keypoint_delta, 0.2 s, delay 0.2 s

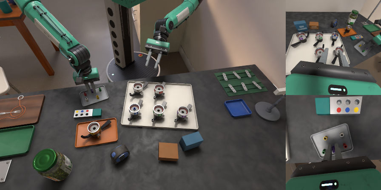R -261 623 507, 4 99 -13, -96 1 -27, 11. L 42 505 571, -31 50 -81, -94 -1 35, 34. Camera 655, 0 79 61, 100 0 0

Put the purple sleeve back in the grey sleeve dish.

R500503501489500497509500503 L500500500
